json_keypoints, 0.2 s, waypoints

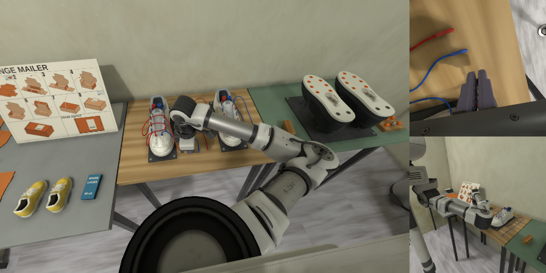R 605 -14 48, 4 -2 -100, -99 14 -5, 4. Base. Head -9 54. Camera 242 -12 618, 59 -10 -80, -16 -99 0
{"arm": {"points": [599.8, -11.5, 168.0, 616.9, -15.3, 48.7, 593.1, -12.0, 47.6]}, "base": [0.0, 0.0, 0.000], "head": [-0.164, 0.934]}

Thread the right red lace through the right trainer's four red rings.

{"arm": {"points": [595.9, -17.0, 148.1, 606.5, -20.6, 28.2, 586.4, -17.8, 28.1]}, "base": [0.2, 0.1, 0.000]}
